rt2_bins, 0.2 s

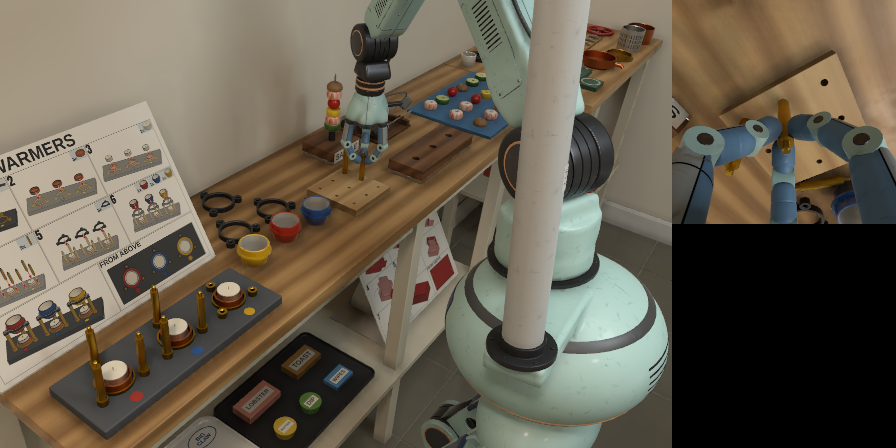R 420 -211 74, 0 1 -100, -49 87 1, 7, tips 0 -11 146, 11 6 146, -11 6 146. Base. Camera -229 873 737, 45 -70 -55, -81 -58 6

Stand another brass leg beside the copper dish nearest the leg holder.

0 128 128 130 128 128 128 255 128 129 128 127 128 128 129 128 128 128 128 128
